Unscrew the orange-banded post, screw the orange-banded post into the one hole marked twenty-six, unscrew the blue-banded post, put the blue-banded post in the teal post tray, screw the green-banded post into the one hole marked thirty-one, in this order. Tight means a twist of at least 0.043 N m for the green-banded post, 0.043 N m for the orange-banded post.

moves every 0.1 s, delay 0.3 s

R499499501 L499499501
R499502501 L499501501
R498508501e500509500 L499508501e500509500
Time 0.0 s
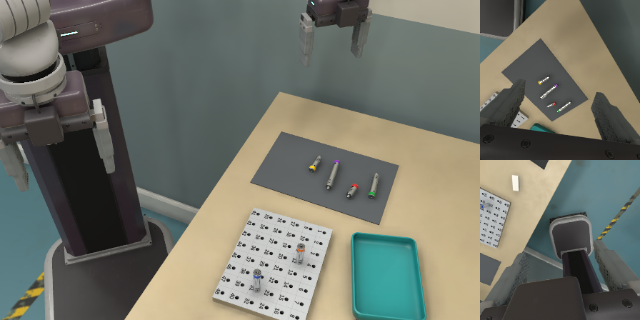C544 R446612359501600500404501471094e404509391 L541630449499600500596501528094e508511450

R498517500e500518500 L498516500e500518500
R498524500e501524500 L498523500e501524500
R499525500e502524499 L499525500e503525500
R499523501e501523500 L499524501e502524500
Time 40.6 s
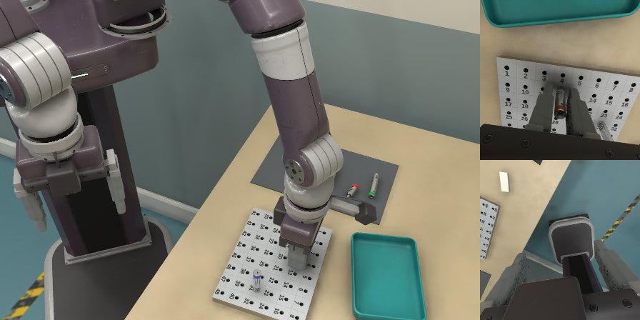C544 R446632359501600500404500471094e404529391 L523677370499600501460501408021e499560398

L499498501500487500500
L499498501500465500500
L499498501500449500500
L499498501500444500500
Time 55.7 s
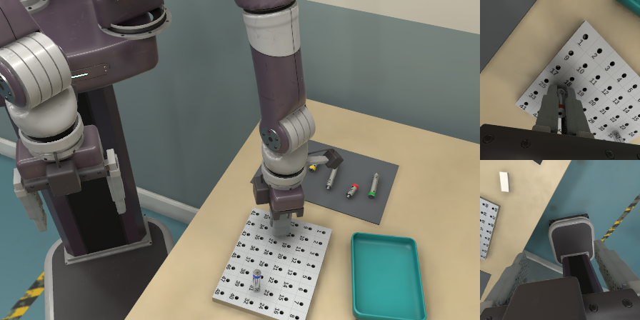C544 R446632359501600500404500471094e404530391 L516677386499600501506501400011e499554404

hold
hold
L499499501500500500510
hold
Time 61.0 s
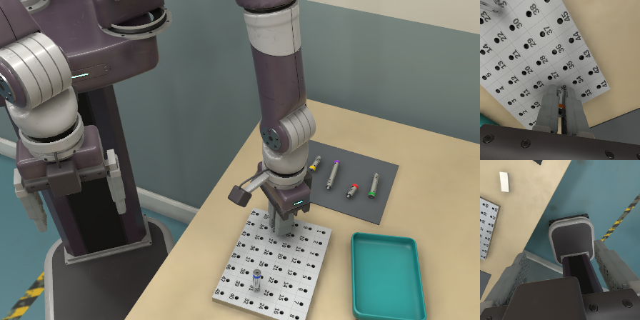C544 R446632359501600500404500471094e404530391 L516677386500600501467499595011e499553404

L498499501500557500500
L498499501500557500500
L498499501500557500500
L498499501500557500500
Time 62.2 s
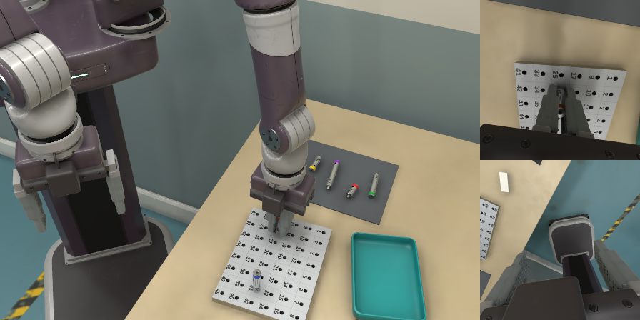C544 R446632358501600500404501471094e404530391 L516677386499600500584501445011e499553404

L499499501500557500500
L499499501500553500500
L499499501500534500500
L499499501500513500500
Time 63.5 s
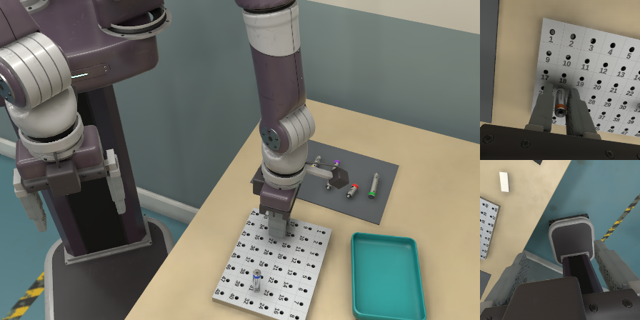C544 R446632359501600500404500471094e404530391 L516677387499600500466500406021e499554404

L499499501500443500500
L499499501500443500500
L499498501500443500500
L499498500500443500500
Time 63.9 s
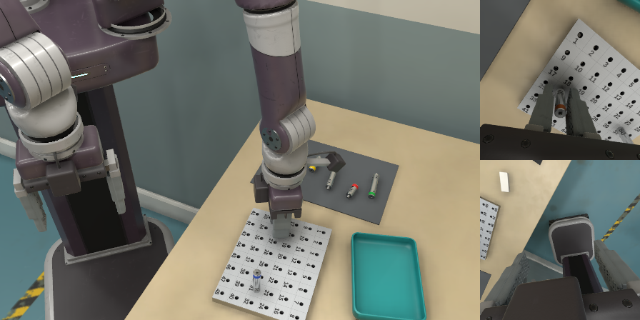C544 R446632359501600500404501471094e404530391 L516677386499600500518500402021e499554404

L499499500500443500500
L499499501500443500500
L499499501500443500500
L499499501500443500500
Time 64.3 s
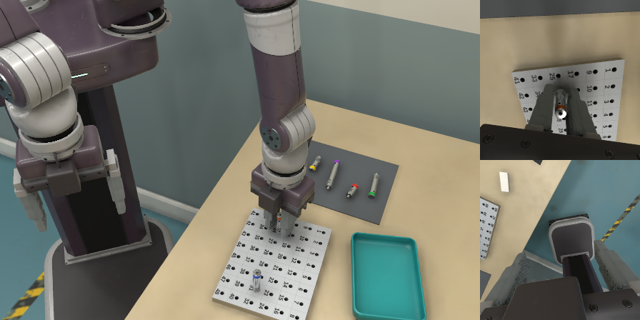C544 R446632359501600500404500471094e404530391 L516677386499600500584501446021e499553404

L499499500500443501500
L499498500500443501500
L499498501500443500500
L499499501500443500500
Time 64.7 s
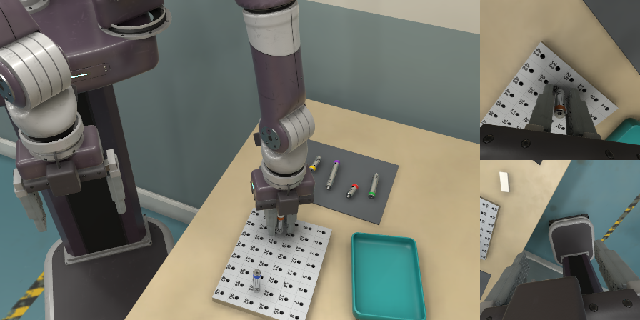C544 R446632359501600500404500471094e404530391 L516677387500600500597500526021e499553404

L499499500500443500500
L499499500500443500500
L498499501500443500500
L498499501500443500500
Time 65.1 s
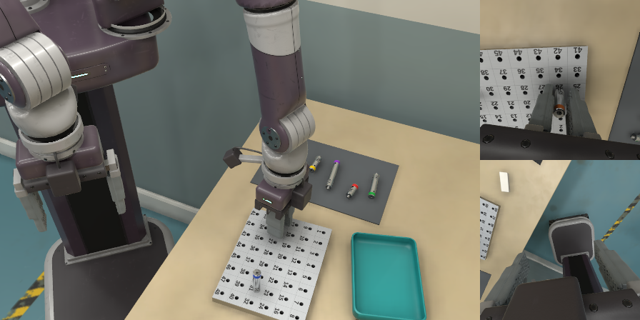C544 R446632359501600500404500471094e404530391 L516677387499600500546500589021e499553404

L499498501500443500500
L499498500500443500500
L499499500500443500500
L499499500500443500500
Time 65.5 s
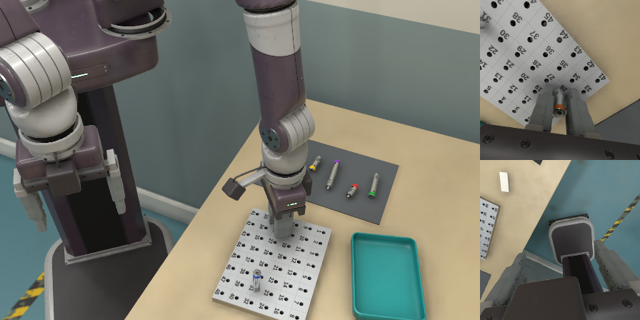C544 R446632359501600500404500471094e404530391 L516677387499600500466499594021e499553404

L499499501500443500500
L499499501500443500500
L499499501500447500500
L499499501500466500500
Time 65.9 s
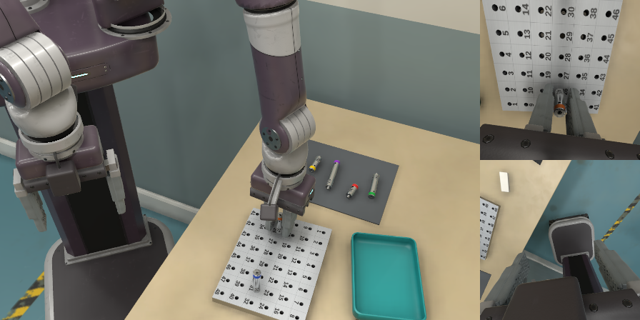C544 R446632359501600500404500471094e404530391 L516677386499600501408499539021e499553404

L499499501500487499500
hold
L499498500500501500478
hold
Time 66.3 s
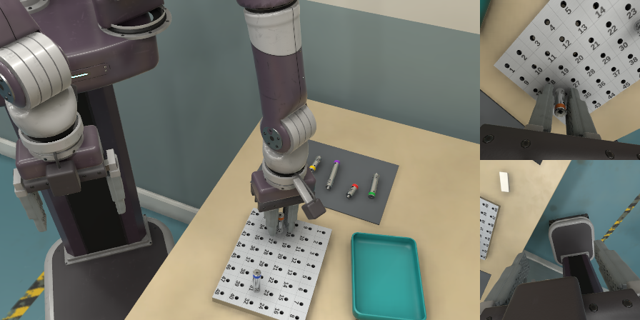C544 R446632359501600500404500471094e404530391 L516677386499600500405499470021e499553404

L499499500500500500500
hold
L499499501500504500500
L499499501500523500500
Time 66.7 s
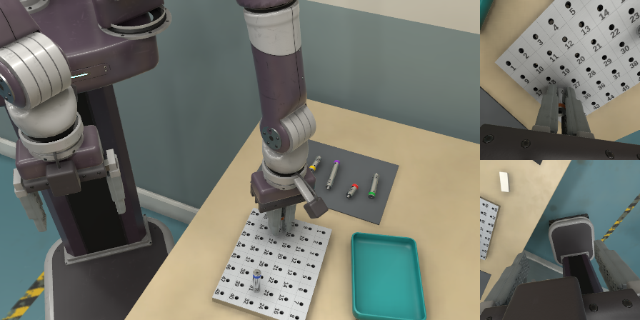C544 R446632359501600500404500471094e404530391 L516676386499600500405499469012e499553404

L499499501500544500500
L499499501500555500500
L499499500499556500500
L499499500500557500500
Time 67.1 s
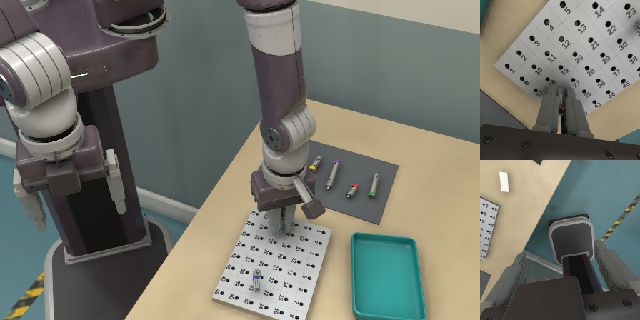C544 R446632359501600500404501471094e404530391 L516676386499600501402499481012e499553404

L499499501500557500500
L498499501499557500500
L498499501500557500500
L498499501500557500500
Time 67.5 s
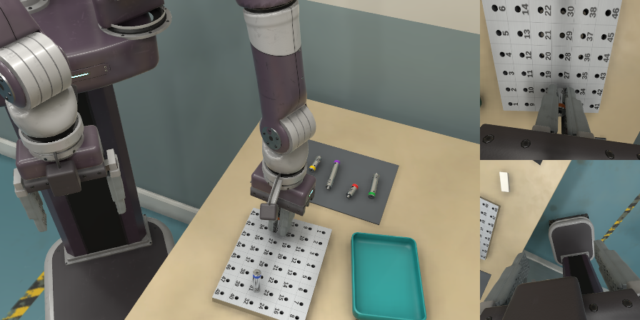C544 R446632359501600500404500471094e404530391 L516676386499600501419499558012e499553404

L498499501500557500500
L498499501500557500500
L498499501500557500500
L498499501500557500500
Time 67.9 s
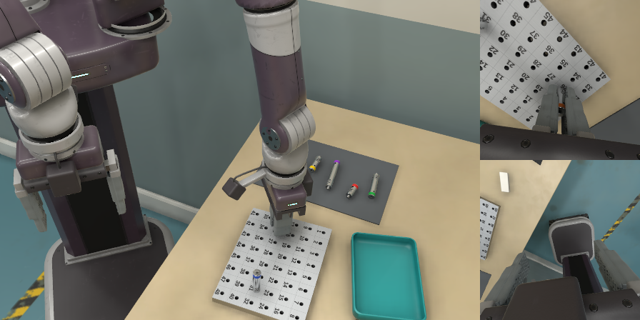C544 R446632359501600500404500471094e404530391 L516676386500600500488500599012e499553404

L498499501500557500500
L498499501500557500500
L498499501500557500500
L498499502500557500500
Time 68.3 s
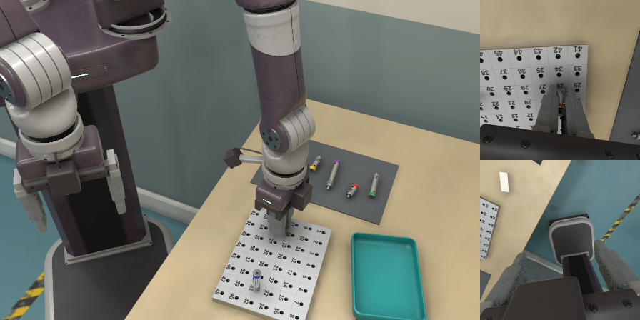C544 R446632359501600500404500471094e404530391 L516677386500600500565500576012e499553404

L499499502500557500500
L499500502500557500500
L499500502500557500500
L499500501500557500500
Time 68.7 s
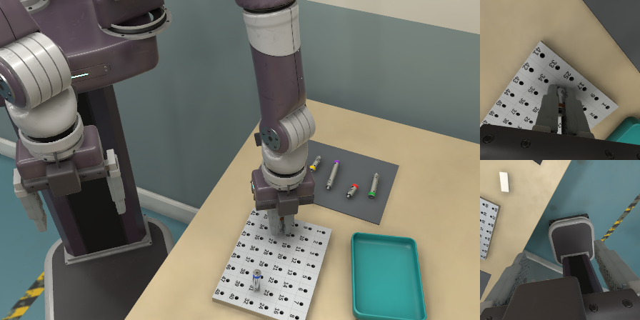C544 R446632359501600500404500471094e404530391 L516677386500600500600500504012e499553404

L499500501500557500500
L499500501500557500500
L499500501500557500500
L499500501500557500500
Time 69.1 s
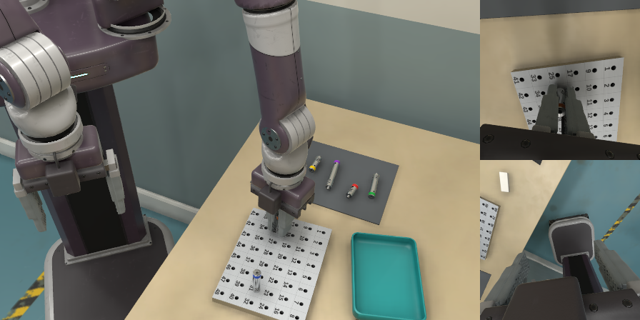C544 R446632359501600500404501471094e404530391 L516677386499600500571501429012e499554404

L499500501500553500500
L499500501500534500500
L499500501500513500500
hold
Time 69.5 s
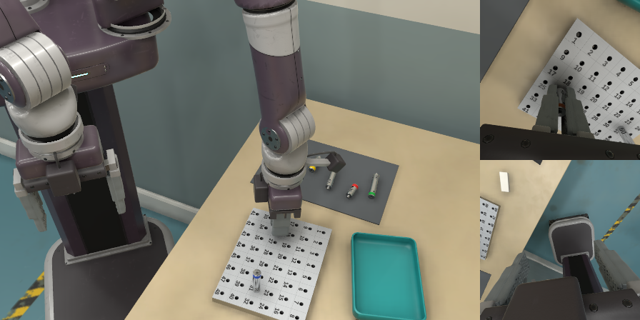C544 R446632359501600500404501471094e404530391 L516677386499600500496500400012e499554404

L499500501500500500500
hold
hold
L499500501500499500510
hold
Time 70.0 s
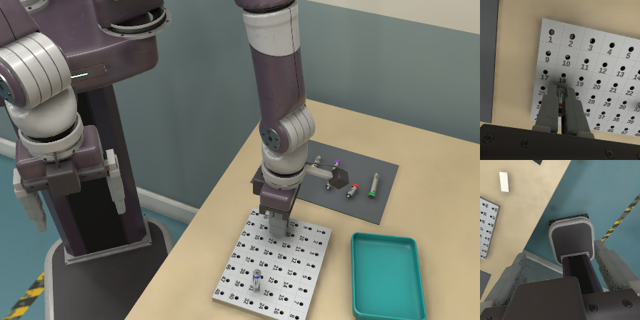C544 R446632359501600500404501471094e404530391 L516677386499600500465500406012e499554404

hold
hold
L499498500500496500500
L499498500500477500500
L499498500500456500500
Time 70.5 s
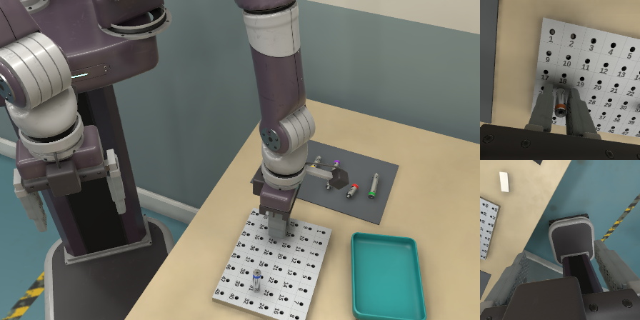C544 R446632359501600500404500471094e404530391 L516677387499600501466500406022e499554404

L499499501500445500500
L499499501500443500500
L499499501500443500500
L499499500500443500500
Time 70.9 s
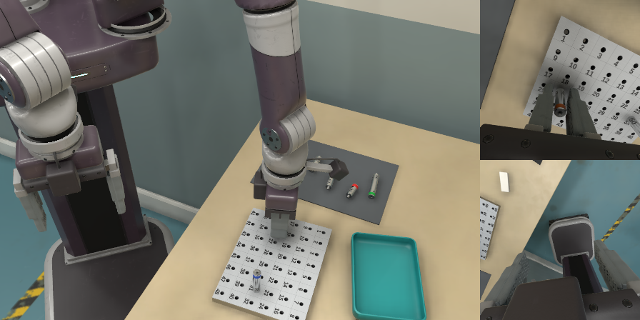C544 R446632359501600500404501471094e404530391 L516677386499600500497500400022e499554404

L499499500500443500500
L499499501501443500500
L499498501501443500500
L499498501500443500500
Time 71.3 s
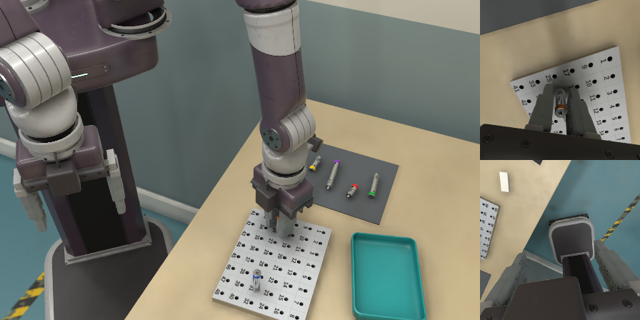C544 R446632359501600500404500471094e404530391 L516677386499600500572501430022e499554404

L499499500500443500500
L499499501500443500500
L499499501500443500500
L499499501500443500500
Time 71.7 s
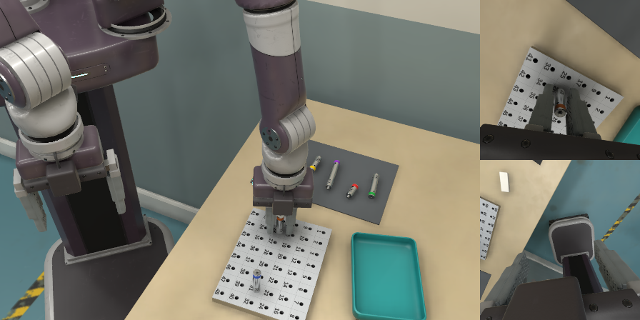C544 R446632359501600500404500471094e404530391 L516677386499600500600501505022e499553404

L499499500500443500500
L499498500500443500500
L499498500500443500500
L499499501500443500500
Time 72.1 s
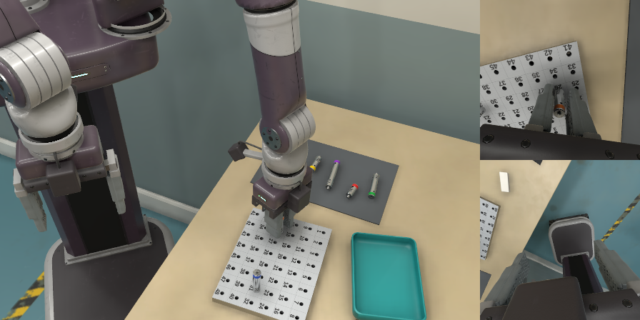C544 R446632359501600500404500471094e404530391 L516677387499600500564500577022e499553404

L499499501500443500500
L499499501500443500500
L499499500500443500500
L499499500500443500500
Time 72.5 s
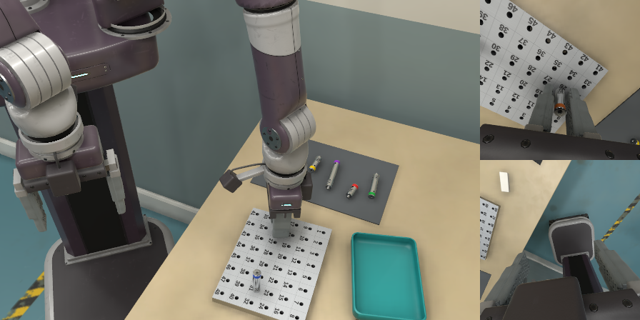C544 R446632359501600500404501471094e404530391 L516677386499600501486499599022e499553404

L499498500500443500500
L498498501500443499500
L498499501500443499500
L499499501500447500500
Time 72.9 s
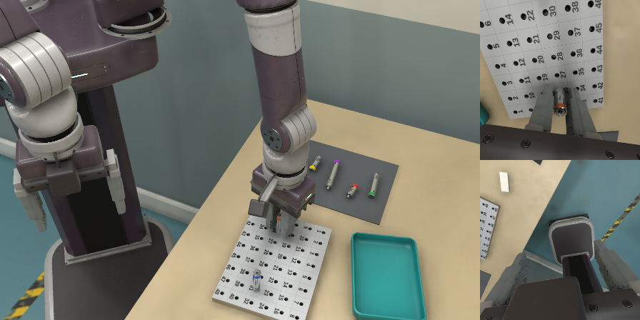C544 R446632359501600500404500471094e404530391 L516677386499600500418499557022e499553404

L500499500500466500500
L499499500500487500500
hold
L499499501500500500478
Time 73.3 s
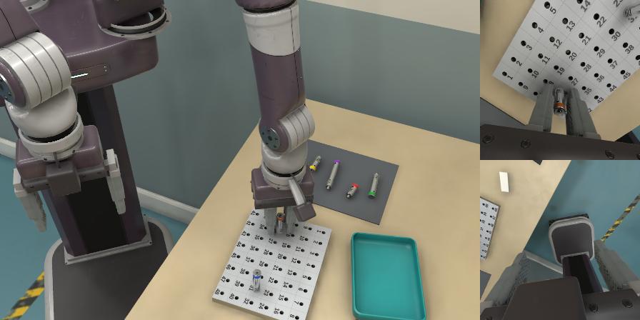C544 R446632359501600500404501471094e404530391 L516676386499600500402499480022e499553404

hold
hold
hold
L499499501500504500500
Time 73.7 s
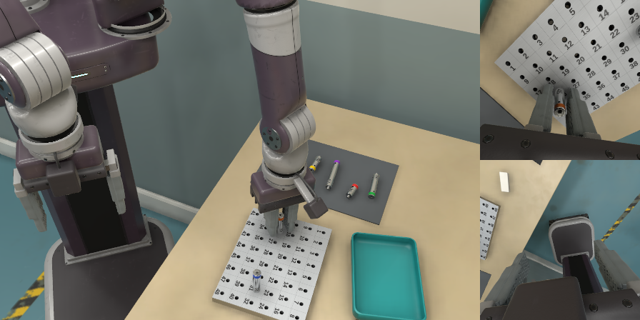C544 R446632359501600500404500471094e404530391 L516677386499600500405499468022e499553404

L499499501500523500500
L499499501500544500500
L499499501500555500500
L499499501500557500500
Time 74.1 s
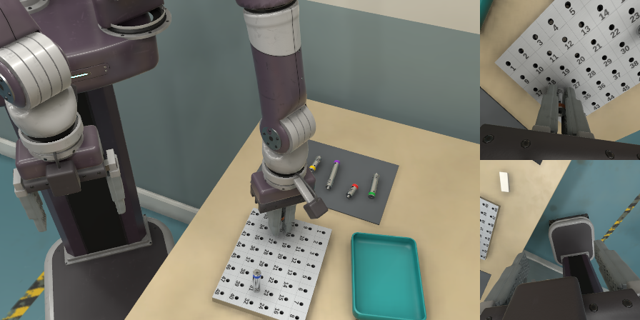C544 R446632359501600500404501471094e404530391 L516677386499600501405499470012e499553404

L499499501500557500500
L499499501500557500500
L499499501500557500500
L498499501500557500500
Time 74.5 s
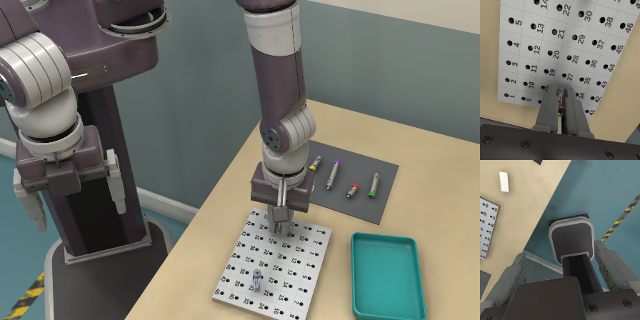C544 R446632359501600500404500471094e404530391 L516677386499600501408499540012e499553404

L498499501500557500500
L498499501500557500500
L498499501500557500500
L498499501500557500500
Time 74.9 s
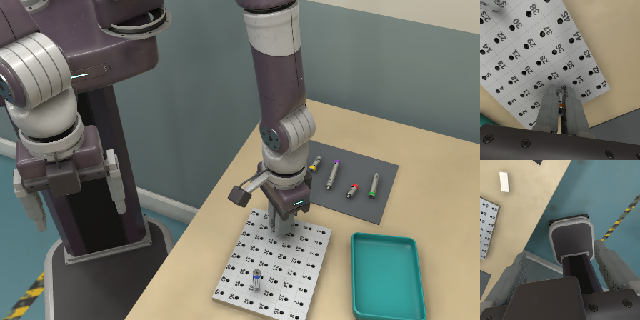C544 R446632359501600500404500471094e404530391 L516677386500600501467499595012e499553404

L498499501500557500500
L498499501500557500500
L498499501500557500500
L498499501500557500500
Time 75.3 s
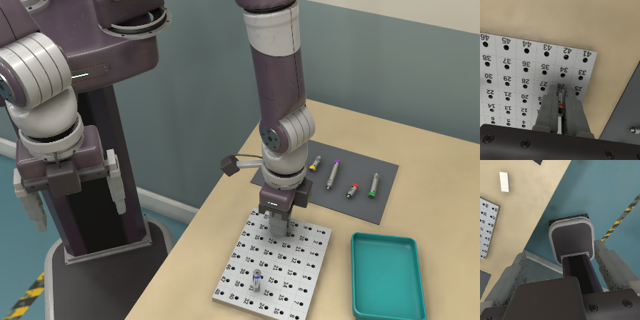C544 R446632359501600500404500471094e404530391 L516677386500600500547500588012e499553404

L499499501500557500500
L499499501500557500500
L499499501500557500500
L499499501500557500500
